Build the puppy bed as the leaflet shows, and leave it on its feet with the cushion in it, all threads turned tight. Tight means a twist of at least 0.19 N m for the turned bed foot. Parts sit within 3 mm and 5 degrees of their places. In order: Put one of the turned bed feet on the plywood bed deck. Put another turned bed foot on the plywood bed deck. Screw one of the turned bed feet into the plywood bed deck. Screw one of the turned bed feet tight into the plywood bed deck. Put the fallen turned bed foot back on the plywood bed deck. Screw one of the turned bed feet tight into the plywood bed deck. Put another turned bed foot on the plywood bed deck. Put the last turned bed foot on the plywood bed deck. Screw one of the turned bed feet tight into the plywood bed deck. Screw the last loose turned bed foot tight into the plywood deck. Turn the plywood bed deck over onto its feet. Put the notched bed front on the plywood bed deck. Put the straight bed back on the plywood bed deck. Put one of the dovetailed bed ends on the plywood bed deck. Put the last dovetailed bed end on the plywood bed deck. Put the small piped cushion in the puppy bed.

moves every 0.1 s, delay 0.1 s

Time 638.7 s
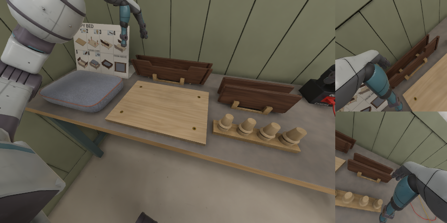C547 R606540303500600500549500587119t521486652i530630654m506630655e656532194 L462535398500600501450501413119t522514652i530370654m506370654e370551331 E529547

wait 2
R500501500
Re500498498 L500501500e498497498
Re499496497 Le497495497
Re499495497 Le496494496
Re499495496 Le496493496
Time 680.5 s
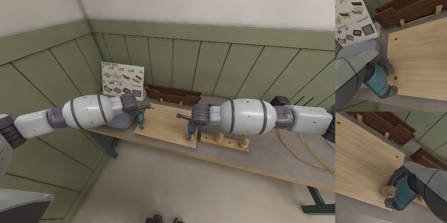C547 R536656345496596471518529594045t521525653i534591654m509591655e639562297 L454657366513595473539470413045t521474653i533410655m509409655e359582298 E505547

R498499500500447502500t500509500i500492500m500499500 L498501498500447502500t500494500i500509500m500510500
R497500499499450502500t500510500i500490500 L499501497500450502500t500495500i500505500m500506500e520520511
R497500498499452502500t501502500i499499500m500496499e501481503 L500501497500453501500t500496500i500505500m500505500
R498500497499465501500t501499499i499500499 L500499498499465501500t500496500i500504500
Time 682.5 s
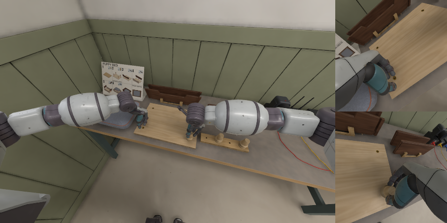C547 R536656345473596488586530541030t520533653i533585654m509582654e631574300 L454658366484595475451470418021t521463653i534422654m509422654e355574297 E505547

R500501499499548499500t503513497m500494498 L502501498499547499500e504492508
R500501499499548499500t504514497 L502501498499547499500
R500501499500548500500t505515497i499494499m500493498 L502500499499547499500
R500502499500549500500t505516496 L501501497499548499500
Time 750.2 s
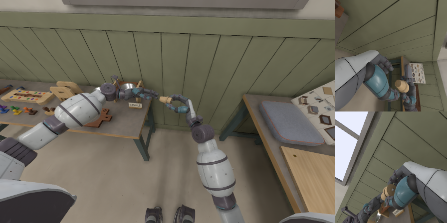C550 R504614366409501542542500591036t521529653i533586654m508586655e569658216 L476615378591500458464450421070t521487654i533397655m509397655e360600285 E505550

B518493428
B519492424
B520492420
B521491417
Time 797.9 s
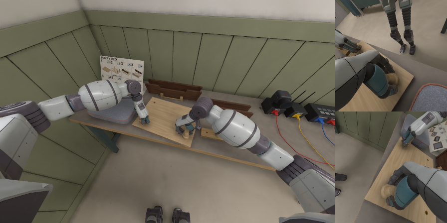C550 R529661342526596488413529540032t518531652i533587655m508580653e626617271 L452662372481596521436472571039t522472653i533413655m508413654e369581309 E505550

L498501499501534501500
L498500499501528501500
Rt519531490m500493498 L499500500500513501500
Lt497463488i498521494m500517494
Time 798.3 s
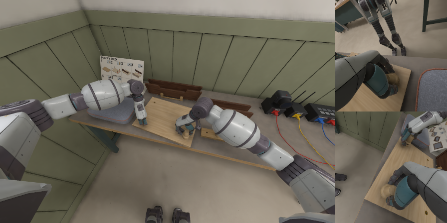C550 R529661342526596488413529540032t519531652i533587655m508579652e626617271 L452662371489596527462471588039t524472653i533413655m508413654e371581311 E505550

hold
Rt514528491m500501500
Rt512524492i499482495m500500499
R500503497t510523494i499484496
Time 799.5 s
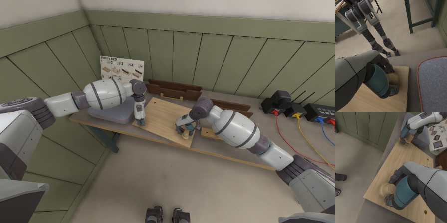C550 R529662341526596487414529541034t524529653i532591655m508577651e626617271 L452662372495596528482471594043t526475654i533411655m508412655e372579313 E505550

R500501499500492501500t500492500i500507500m500512502 Lt498500500
R500501499500485501500t498488500i501511499m500516503 L500500501500497500500t499503499i500497500m500496500
R501502499500475502500t497488500i501510499m500518502 L501500501499489500500t498506499i500493500m501492500
R500502498500466503500t498493500i501505499m500512501 L501501501499477500500t497509500i500489500m501489500
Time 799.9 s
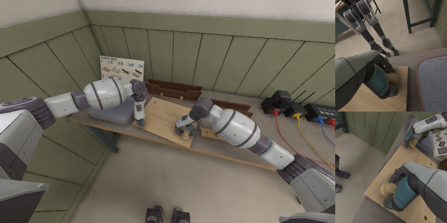C550 R529662341527596494406528522059t523518653i533602654m509594654e627616273 L451662372493596528477471593050t524478653i533407655m508407655e372580313 E505550

R500503498500461503500t499498500i501500500 L502502500498463499500
R500502498499458503500i501498500 L502503501498452498500i500496500e486504486
R501502499498457503500i500498500 L501503501498448498500
R501502499498456503500 L500503502499447497500
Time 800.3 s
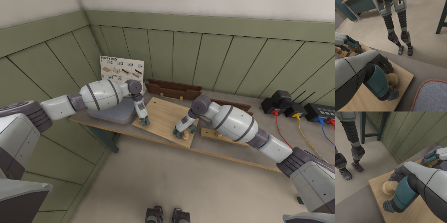C550 R529663341522597508409524466065t522515653i534602654m509600654e626612279 L452662372480597517427474563065t522485653i534400654m509399655e368581308 E505550

R501502499497457503500 L500504502499447496500
R501502499497457502500i500498500 L499504503500448496500e477500475
R502502500497459501500i500498501 L499504502501450496500e477497476
R502502501497461501500i500498501 L499504502502452496500
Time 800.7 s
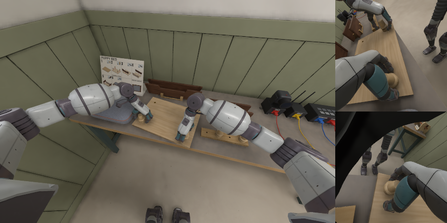C550 R529663341511598516444519419065t522515653i533602654m509600654e621608288 L452663372479598499402479498064t521485653i534401654m509400654e360581299 E505550

R501502501497464501500 L499505501502455496500
R501502501497467500500i501498500e489485522 L498505501502457497500i500498500
R501502501498468499500t499504501i501500500e494470529 L498505501502459498500t500495500i500503500m500503500
R502502503498469499500t499507500e496464531 L498505502503461498500t500492500i500507500m500507500
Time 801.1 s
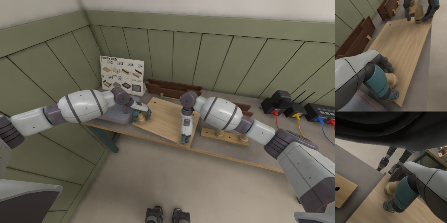C550 R529664341501599515488516402063t522516653i534600655m509600654e617602298 L452663372487599490421484441062t521484653i534401654m509401654e354582291 E505550

R502502502498476500500t500510500i500502500e497469525 L498505501503470499500t500489500i500510500m500510500
R501502501499487500500t500511500m501500501e499480515 L498504500501484500500t500489500i500510500m500511500
Rt500510500 Lt500490500i500510500m500510500
Rt500509500i500501500 Lt500502499i500511500
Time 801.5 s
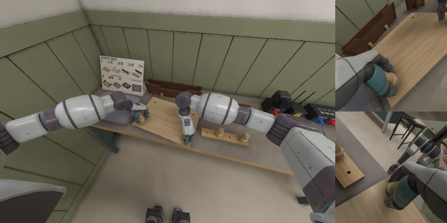C550 R529664341498599514511514402051t521529653i534601655m509600655e616592304 L452664372492599489439486422041t522474654i534413654m509412655e352583288 E505550

Rt500509500 Lt501488497i499503499m500505498
Rt500505499i500495500m500494499 L499502499500500501500t502472492i498508497m499510495
R500501502t502517494i499487498m499486497 L497502497t504459487i498512496m499514494
R499501506t503529489i499480497m499481495 L494501494t504462488i498514496m499515494
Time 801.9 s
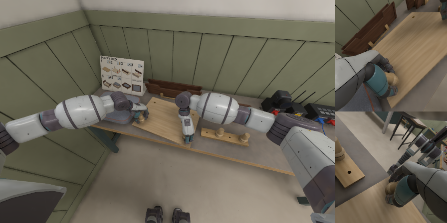C550 R529664341499599513511513402040t522536653i533595654m509598654e616592304 L452664372492599489439487422038t521472653i534414654m509412654e352583287 E505550

R499501510t503532488m499480495 L492501491t504463488i498517496m500519494
R498500512i499483497m499478494 L491502489t503465489
R498500513501501500500 L491502488i498519495
R497500514 L491502488
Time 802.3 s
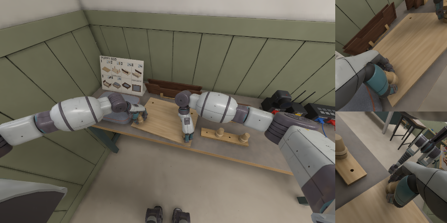C550 R529664344498599512511513401037t520539652i534594654m509599654e614592306 L449664369492599490440488421037t524469653i534412654m509411654e349582284 E505550

R498500512t505529488 L493502489
R498500508
hold
Lt498466489i497520495m499520493
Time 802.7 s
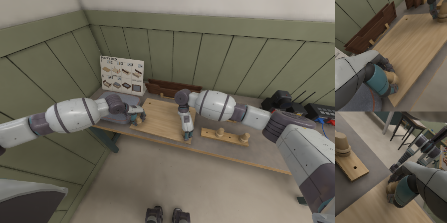C550 R529664346498599512512512401037t519539651i535594654m509599654e613592307 L447664367492599490440487421037t525469653i534412654m508412654e348581282 E505550

Rt507529489
Rt504515496i499492499m500488498 Lt498482496i499510498m500510497
Rt500501500i500500501m500499500 Lt501500500i501500500m501500500
Rt500499500i500501500m500501500 Lt501500500i501499500m501499500
Lt501500500
Rt500499500i500500499m500499500 Lt500500499i500499500m501500500
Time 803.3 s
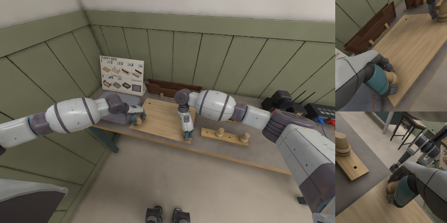C550 R529664347498599513511513401041t519538652i535596655m510602654e613592307 L447664367492599490440487421041t526471653i534410654m508409655e348581282 E505550

Rt500499500m499500500 Lt500501500
Rt500495500i499504500m499503500 Lt500505500i500495500m500496500
Rt501486501i499508500m499507500 Lt498511500i500491500m500492499
Rt501482501i498508500m500508500 Lt497511500i500486500m500488499
Rt501486501i498507500m500508501 Lt497507500i500486500m501489500
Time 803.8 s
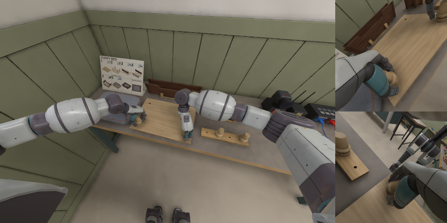C550 R529664347498599513511513402055t520528652i534602654m509605654e613592307 L447664366492599489440486421053t525479653i534407654m509404654e348581282 E505550

Li500487500m501492500
Rt501497500 Lt498501500i500490500
Rt501498500i500501501m500504501
Lt499500500i500493501m500499501
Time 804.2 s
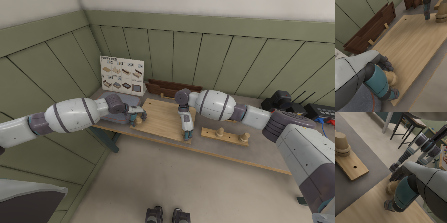C550 R529664347498599513511513401070t521517653i533606655m509609654e613592307 L447664366492599489439487421067t522484653i533397654m510395654e348580282 E505550

R500501500i501500501 L500502500i500494501
R500499500i501500500 L500501500i500495501m500501501
R500492501i501499500e502494501 L500495501
R500480501e504485504 L501485501i500498500m499502500
R500467501i500497500m500497500e507470510 L501471501i500502500m500503500
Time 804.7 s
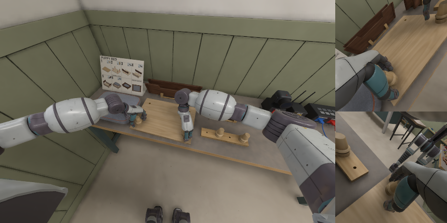C550 R529662347498599513511514401071t521517653i534606655m509612655e614589307 L447662366492599489439486422069t521484653i533393655m509396655e347579282 E505550

R501460499500501500500i500496499m500495499e508468510 L501462499i500506500m500504500
R506459498499506500500m500495499e513475503 L507461498500501500500i500507500
R514462498499513500500i500497500m500496500 L518466497
R526469496498523500500i500498500m500497500 L536479494500502499500m500501500
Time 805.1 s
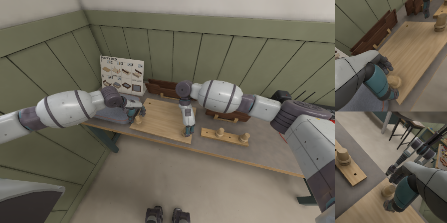C550 R530645347499599514505514401067t521517653i534601654m509607654e620579309 L449647366492599490439487422064t521484653i533399655m509400655e347575284 E505550

R537474496498532501500m500497500 L553489491500503499500i500501500
R544479495498538501500i500499500m500497500 L564496489501504499500e530521532
R546482494498540501500m500497500 L568498488501504499500e535522534
R545483493498540501500m500497500 L568499488502504499500e539523534
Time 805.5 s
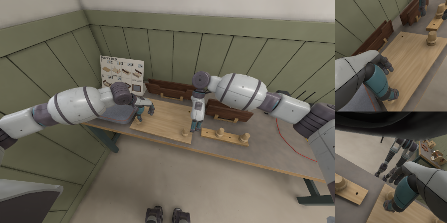C550 R545635345505599511461512409064t521517653i533600654m509603654e637574294 L470643362493599491435488425063t521484653i533400655m509401655e357582295 E505550

R544485493498540502500m500497500e544491446 L567499487502504499500
R545488493498540502500m500497500 L567501486501505498500
R546491493499540502500 L568499487501504498500
R546494493499540502500 L568499488502504498500
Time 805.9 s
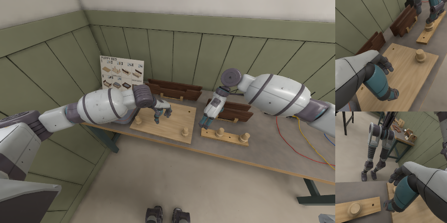C550 R564629342508600505417509445062t521517653i533599654m509600654e654570272 L498643357494600493431491429063t521484653i533400655m509401655e376593308 E505550

R546498493500539502500 L568499488502504498500e553519528
R545500493500539502500 L567500488502504499500e555516526
R545503493500540502500 L567499488502504499500e557514523
R545506493501540503500 L567499487501504498500e558514519
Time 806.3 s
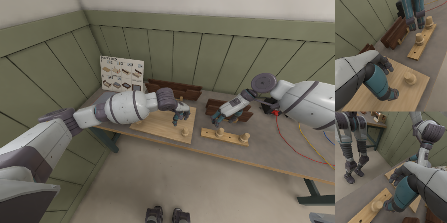C550 R582628339507600499400507498062t521517653i533599654m509599654e666561248 L526642352495600495427493432063t521484653i533400655m509401655e399600319 E505550

R546511493502540502500 L567500487501504498500e559513517
R546515492502539502500 L567500487502504498500e560511514
R546516493502539502500 L567499488502504498500e560508512
R545517492502540501500 L567499488502504498500e560506509
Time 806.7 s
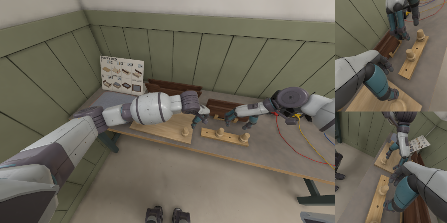C550 R600632336503600498415504552062t521517653i533599654m509599654e671550226 L554642347497600497423496436063t521483653i533400655m509401655e424604326 E505550

R545520492502540501500 L566499488502504498500e561505506
R540519493503536501500 L560499489502504498500e555502503
R533517494502529500500 L549500491501503498500
R522512495502519500500 L532500494501502498500
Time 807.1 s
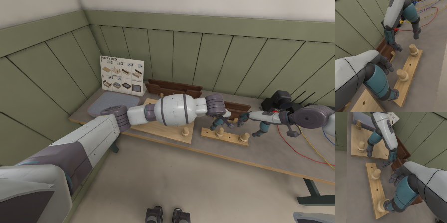C550 R618639334500600499453501588062t521517653i533599654m509599654e671541214 L580642343499600499419498441063t521483653i533400655m509401655e447605328 E505550

R510506498501509500500 L514500498
hold
hold
hold
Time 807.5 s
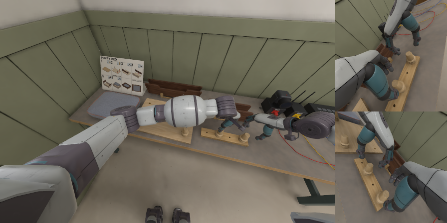C550 R622641333499600500465500594062t521517653i533599654m509599654e672540212 L586641341500600500419500442063t521483653i533400655m509401655e450605327 E505550

hold
hold
R501501500 L500501500
L500501500
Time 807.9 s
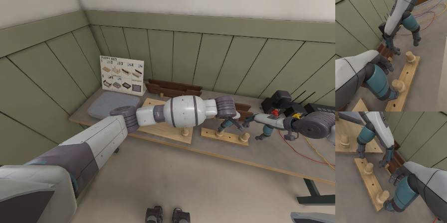C550 R622641333499600500465500594062t521517653i533599654m509599654e671540212 L586641342500600500419500442063t521483653i533400655m509401655e450605327 E505550

hold
hold
hold
R499514501 L500514502
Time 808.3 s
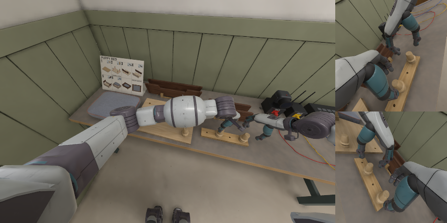C550 R622642333499600500465500593062t521517653i533599654m509599654e671540212 L586642341500600500419500442063t521483653i533400655m509401655e450605327 E505550

R498526503t500501500i500498500m500499500 L500527503t500499500i500502500m500502500
R498532503t500505500i500495500m500495500 L499534503t500495500i500505500m500506500
R500527503t500508500i500492500m500492500 L500527503t500492500i500508500m500509500e498508495
R499522501t500510500i500490500m500490500 L500522501t500489500i500510500m500510500
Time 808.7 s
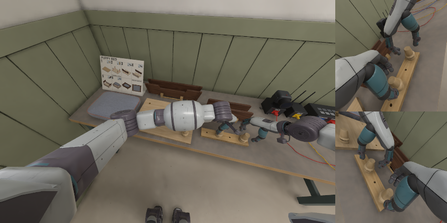C550 R621652334499600500465500594053t521521653i533594655m509594654e671545216 L586653342500600500419500442053t521479653i533405655m509406655e449610324 E505550

R500517499t500510500i500489500m500489500 L500517500t500490500i500511500m500510500
R500508499t500510500i500489500m500489500 L500509499t500490500i500511500m500510500
Rt500509500i500489500m500489500 L500503499t500491500i500511500m500511500
Rt500498500i500495500m500495500 Lt500504500i500506500m500502500
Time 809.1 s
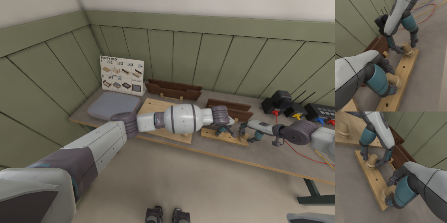C550 R621657334499600500465500594029t521531653i534582655m509581655e671547218 L586657343500600500419500442032t521470654i534418655m509417656e449611323 E505550

R500501500t500505499i500497499m500498499 Lt500494499i500503499m500504498
R500501500t502521494i499492497m500493496 Lt502478494i499509497m499510495
Rt504535489i498486495m499487494 Lt504464488i498514494m499516493
Rt504537487i497483494m499484493 Lt504461486i498517494m499518492
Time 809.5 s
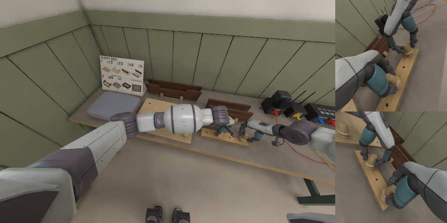C550 R621657334499600500465500594026t521533653i534580654m508580654e671547218 L586657343500600500419500442029t521468653i534421654m509417655e449611323 E505550

Rt504537487i497481494m499482493 Li497518494m499521491
Lt505463487
Lm499523490
hold
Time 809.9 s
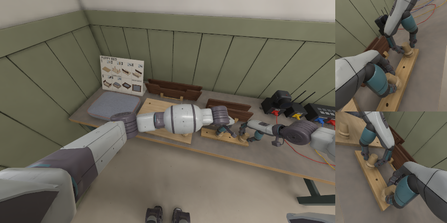C550 R621657334499600500465500594025t521534653i534580655m508580654e671547218 L586657343500600500419500442028t520467653i534421654m509417656e449611323 E505550

hold
hold
hold
R500500501
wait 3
R499491501 L500490500
R500481501 L500477500t507464487
R500470500 L500461500
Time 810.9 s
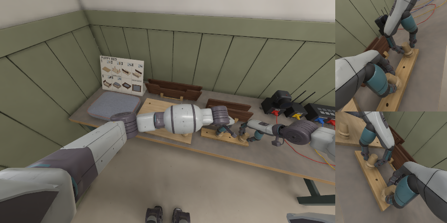C550 R621653334499600500465500594025t521534653i534580655m508580654e671546217 L586653342500600500419500442027t521467653i534421655m510419655e449610324 E505550

R500465499 L499453502499500501500e504477515
R499461501500498501500 L495453511497499502500t505464487i497519494m498519492
R499461504500496504500 L489460524494498504500
R499465507500493508500 L480474541489497506500
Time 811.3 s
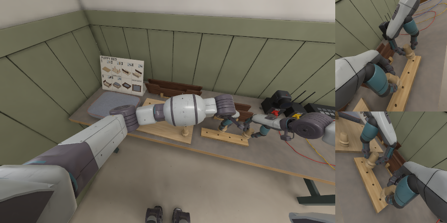C550 R621640335499600500463499593025t521534653i534580655m508580654e671540213 L584637345499600498419498441026t523467653i534421655m509420654e450601330 E505550

R498468511501490512500 L474484554486496507500
R497474514501487515500 L473490556486495508500
R496479515501485516500 L475492550487495508500
R494482519500484517500 L476492546489494508500e506476511
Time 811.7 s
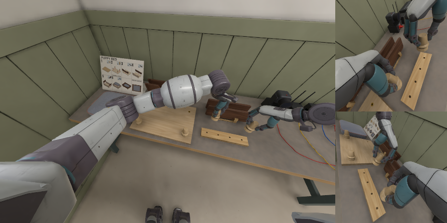C550 R619628338482598500450491586025t521534653i534580655m508580654e672541215 L574630364489597479424479439026t523467653i534421655m508420654e450592335 E505550

R486482526499481518500 L471491551490492510500e508471512
R477482533499478519500 L466489556491490513500t503463486e513467513
R469484538498477517500e490538564 L462490559491488515500
R465487539497478515500 L460491557493487516500
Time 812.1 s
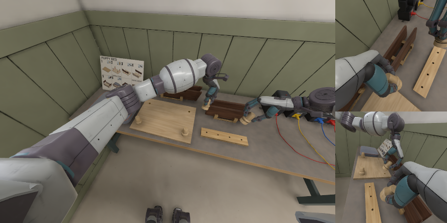C550 R611620349459591491432476569025t521534653i534580655m508580654e669555234 L561626385479590463437458435026t523467653i534421655m508420654e454580340 E505550

R461487539497479512500 L458489555496486516500
R458492537497481510500 L455490551498484517500
R456495535498483507500e472526566 L451492547500482517500
R455496534499485505500e470519561 L448493544503481517500
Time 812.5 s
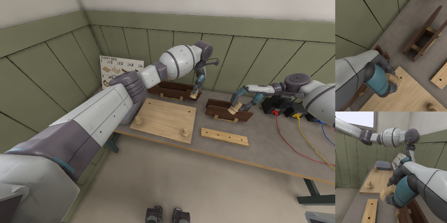C550 R595615364450583475420466549025t521534653i534580655m508580654e659568262 L543622407469581450463441428026t523467653i534421655m508420654e462567343 E505550

R453500532501487503500e469515555 L443497540506479516500
R452503530502489500500e469512549 L440498535510478514500t502464487i497519493
R452509527504493497500e472509540 L436503527513476511500
R452514524505496494500e476507532 L433509519516475508500
